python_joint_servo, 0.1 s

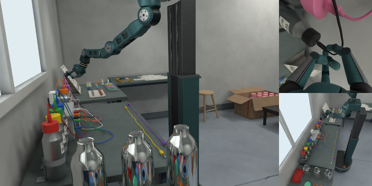R joints 52 55 36 12 -71 -33, 590 -503 252, 83 -32 -45, 42 -16 89, 18, tips 0 29 106, 10 6 152, -9 5 152. Torso joints 763. Base. Camera 497 1277 447, -25 -95 -20, -96 26 -5
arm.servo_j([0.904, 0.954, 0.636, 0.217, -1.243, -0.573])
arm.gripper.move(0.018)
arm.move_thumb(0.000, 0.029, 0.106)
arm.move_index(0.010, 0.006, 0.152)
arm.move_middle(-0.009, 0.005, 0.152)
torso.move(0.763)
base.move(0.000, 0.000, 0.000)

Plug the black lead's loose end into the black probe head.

arm.servo_j([0.904, 0.957, 0.626, 0.217, -1.239, -0.573])
arm.gripper.move(0.003)
arm.move_index(-0.003, -0.002, 0.147)
arm.move_middle(0.002, -0.001, 0.147)
